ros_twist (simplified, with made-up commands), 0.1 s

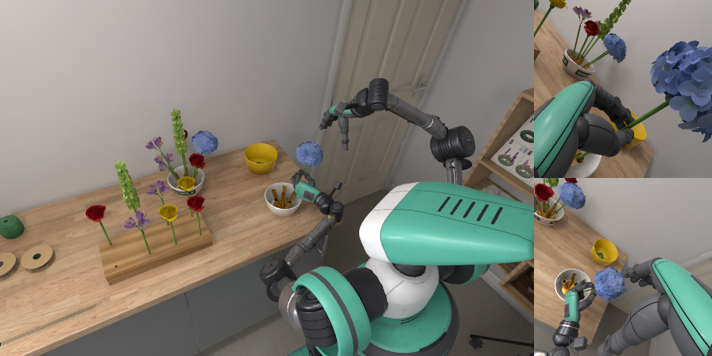R 437 -99 487, 0 0 -100, 100 0 0, 96, tips 15 -12 123, 21 106 124, 4 106 125, -13 107 122, -28 104 102. L 576 -111 203, 89 -44 -12, -45 -88 -11, 1, tips 15 -38 124, 24 -52 125, 7 -54 125, -10 -43 56, -22 -42 51. Base. Camera -185 508 1091, 62 -37 -69, -47 -88 5

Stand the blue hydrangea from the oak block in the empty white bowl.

right_twist: {linear: {x: 0.000, y: 0.000, z: 0.000}, angular: {x: 0.00, y: 0.00, z: 0.00}}
right_gripper: {position: 0.096}
right_thumb: {thumb_x: 0.000, thumb_y: 0.000, thumb_z: 0.000}
right_index: {index_x: 0.000, index_y: 0.000, index_z: 0.000}
right_middle: {middle_x: 0.000, middle_y: 0.000, middle_z: 0.000}
right_ring: {ring_x: 0.000, ring_y: 0.000, ring_z: 0.000}
right_little: {little_x: 0.000, little_y: 0.000, little_z: 0.000}
left_twist: {linear: {x: -0.002, y: -0.025, z: -0.044}, angular: {x: 0.26, y: -0.02, z: 0.00}}
left_gripper: {position: 0.000}
left_thumb: {thumb_x: 0.000, thumb_y: 0.000, thumb_z: 0.000}
left_index: {index_x: 0.000, index_y: 0.000, index_z: 0.000}
left_middle: {middle_x: 0.000, middle_y: 0.000, middle_z: 0.000}
left_ring: {ring_x: 0.000, ring_y: 0.000, ring_z: 0.000}
left_little: {little_x: 0.000, little_y: 0.000, little_z: 0.000}
cmd_vel: {linear: {x: 0.000, y: 0.000}, angular: {z: 0.00}}
